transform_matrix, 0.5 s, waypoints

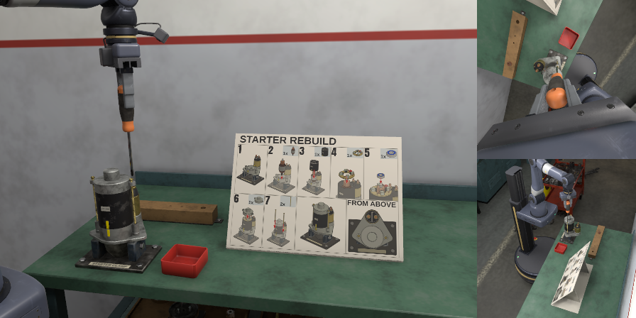R 425 -100 380, -1 0 -100, -63 -78 1, 31. Camera -300 -674 495, 88 38 -27, 39 -92 -2
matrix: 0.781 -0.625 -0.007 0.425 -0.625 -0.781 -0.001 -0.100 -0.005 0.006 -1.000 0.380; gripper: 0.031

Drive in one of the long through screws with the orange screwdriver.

matrix: 0.890 -0.456 -0.009 0.425 -0.456 -0.890 0.001 -0.099 -0.008 0.003 -1.000 0.375; gripper: 0.023
